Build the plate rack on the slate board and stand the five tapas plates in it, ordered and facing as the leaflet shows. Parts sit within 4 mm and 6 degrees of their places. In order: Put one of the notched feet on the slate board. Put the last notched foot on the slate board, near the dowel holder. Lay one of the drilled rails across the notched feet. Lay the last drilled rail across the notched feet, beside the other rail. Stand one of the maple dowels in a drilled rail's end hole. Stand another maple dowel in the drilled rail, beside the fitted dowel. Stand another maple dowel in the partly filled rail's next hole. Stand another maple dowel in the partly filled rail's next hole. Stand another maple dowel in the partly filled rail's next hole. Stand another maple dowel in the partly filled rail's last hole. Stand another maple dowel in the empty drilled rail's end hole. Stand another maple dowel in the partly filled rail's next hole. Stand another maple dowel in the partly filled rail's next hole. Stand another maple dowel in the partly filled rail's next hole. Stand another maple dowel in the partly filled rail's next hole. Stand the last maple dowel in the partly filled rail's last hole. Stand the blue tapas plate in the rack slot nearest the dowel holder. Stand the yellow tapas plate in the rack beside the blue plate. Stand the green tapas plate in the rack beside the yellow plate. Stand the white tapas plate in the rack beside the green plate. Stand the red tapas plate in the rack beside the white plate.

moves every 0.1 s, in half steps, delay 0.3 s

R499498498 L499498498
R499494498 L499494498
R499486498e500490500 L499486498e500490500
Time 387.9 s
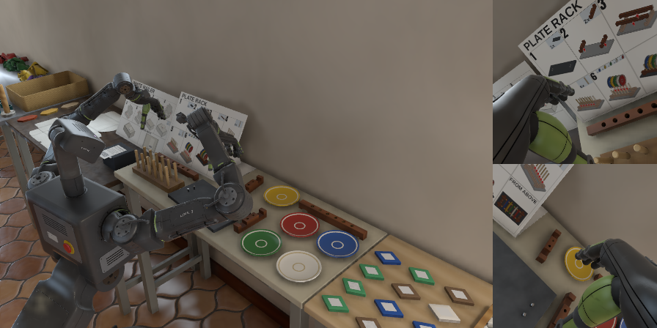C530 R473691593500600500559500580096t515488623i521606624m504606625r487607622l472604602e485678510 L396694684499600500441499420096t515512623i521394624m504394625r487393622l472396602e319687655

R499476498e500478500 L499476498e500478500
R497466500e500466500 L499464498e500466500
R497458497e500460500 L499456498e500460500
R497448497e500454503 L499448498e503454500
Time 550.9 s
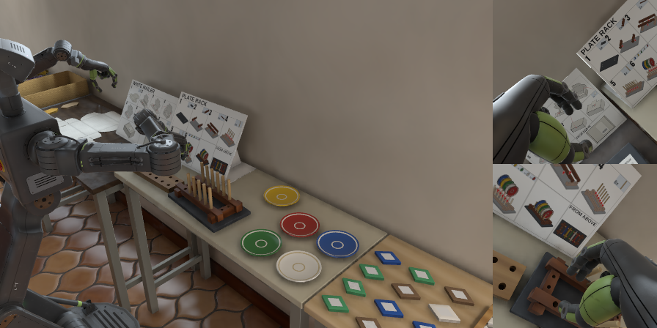C530 R426707628500600500577500564036t515521624i524572625m506572625r490540566l478539559e436657538 L346664709515598508414517452044t515483624i524424626m506424625r490460566l478461559e248651693

R424504568
R425502570
R427510568
R425514567
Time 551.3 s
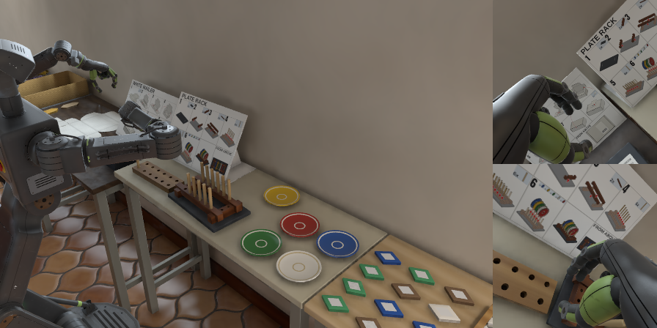C530 R411706642500600499577500564036t515521624i524572625m506572625r490540566l478539559e433656561 L346664709515598508414517452044t515483624i524424626m506424625r490460566l478461559e248651693

R425518567
R427522565
R428524564
R435524559
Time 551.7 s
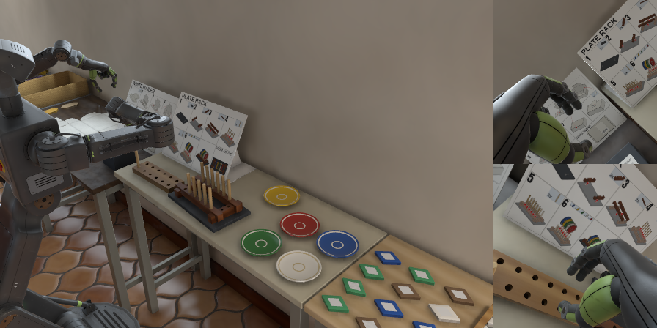C530 R393708660500600499577501564036t515521624i524572625m506572625r490540566l478539559e424657582 L346664709515598508414517452044t515483624i524424626m506424625r490460566l478461559e248651693

R450520546
R467514530
R483506511
hold
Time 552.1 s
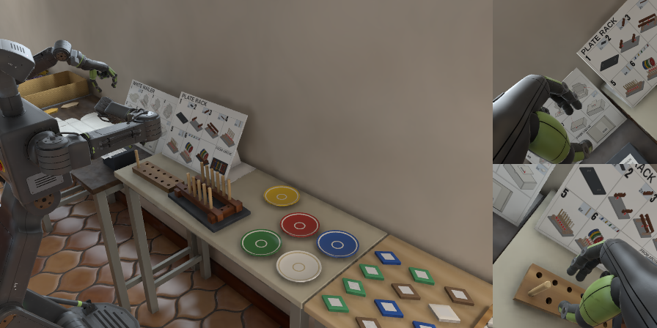C530 R378714674500600499577501564036t515521624i524572625m506572625r490540566l478539559e411660599 L346664709515598508414517452044t515483624i524424626m506424625r490460566l478461559e248651693

hold
R500498497
R500500497t500505500i500496500m500496500
R502514499
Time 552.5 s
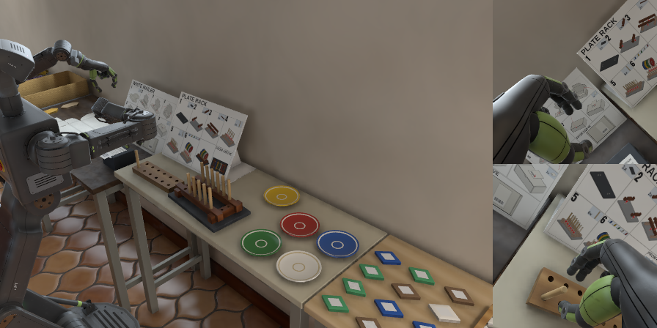C530 R375716677500600500577500564036t515521624i524572625m506572625r490540566l478539559e406661603 L346664709515598508414517452044t515483624i524424626m506424625r490460566l478461559e248651693

R503528497m500496500e497522500
R502532496500500503500t500504500i500496500m500496500e499528496
R502530496t500504500m500496500
R502524496i500497500m500496500
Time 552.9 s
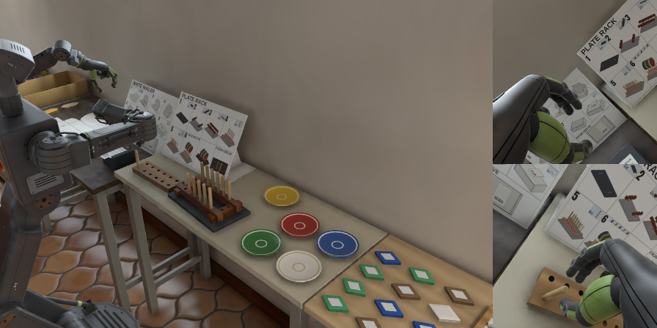C530 R375718677500600500577500564028t515526624i524569625m506569625r490540566l478539559e406662603 L346664709515598508414517452044t515483624i524424626m506424625r490460566l478461559e248651693

R499522496t500504500i500496500m500496500
R499512498t499504500m500496500
Ri500496500m500496500
Rt500504500i500496500m500496500
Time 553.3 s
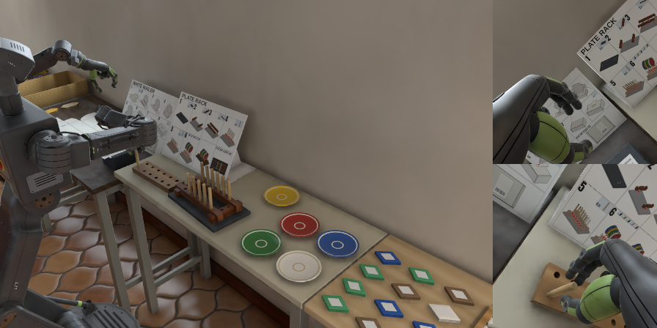C530 R375724677499600499577501564020t516530624i524565625m506564625r490540566l478539559e406667602 L346664709515598508414517452044t515483624i524424626m506424625r490460566l478461559e248650693

Rt500504500i500496500m500496500
Rt500504500i500496500m500496500
Rt500504500i500496500m500496500
Rt500499500i500496500m501500500
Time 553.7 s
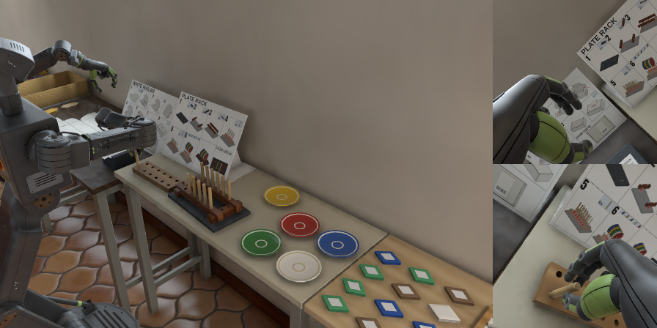C530 R375726677499600500577501564010t515534624i524560625m506559625r490540566l478539559e406668602 L346664709515598508414517452044t515483624i524424626m506424625r490460566l478461559e248650693

Rt500499500i500496501
Ri500496500
Rt500502500m500499500
R499496496t500507498i499498499m499497499r500501499
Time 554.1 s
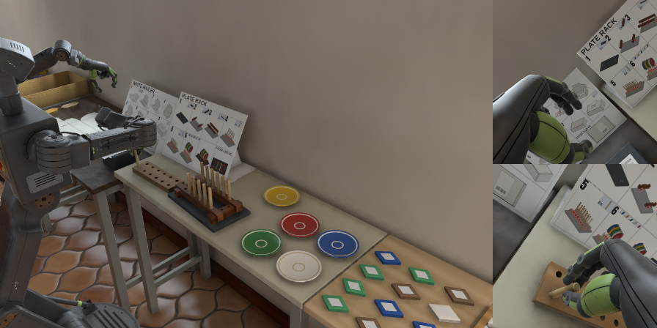C530 R375726677499600500577501564006t515535625i524556625m506558626r490540566l478539559e406668602 L346664709515598508414517452044t515483624i524424626m506424625r490460566l478461559e248650693

Ri499499499r500500497l501500497
R500492497t500507498i499498499m500496499
R500474497t500505499r500500497
R502454493500500497500r500501498l500501498
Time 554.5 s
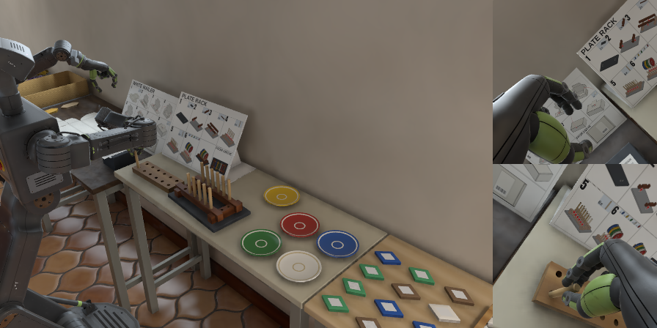C530 R375726677499600500577501564004t515536625i524553625m506558626r490540565l478539559e406668602 L346664709515598508414517452044t515483624i524424626m506424625r490460566l478461559e248650693

R518440478r500501498
R537438459
R557446443r500501499l500500499
R568456431
